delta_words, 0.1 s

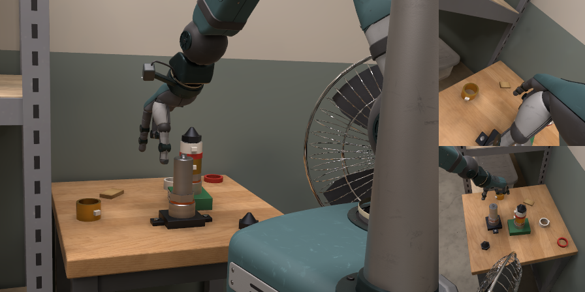R -114 200 968, -12 99 -6, -45 0 89, 68, tips 14 -10 123, 15 103 124, 6 44 72. Camera 334, 1 19 98, 100 -5 0

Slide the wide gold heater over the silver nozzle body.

R left 48 down 30 near 2 tipaway 2 ccw 8 tipright 2 open 3t500498499i500502500m499500502
